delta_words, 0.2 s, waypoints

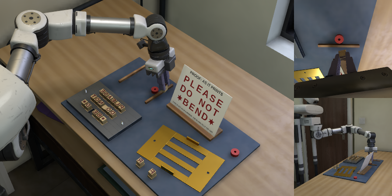R 58 976 1013, 15 98 -10, 54 0 84, 16. Base. Camera 1036, 0 72 70, 100 0 0

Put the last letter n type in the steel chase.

R left 41 up 16 near 13 cw 3 close 16 B500500500
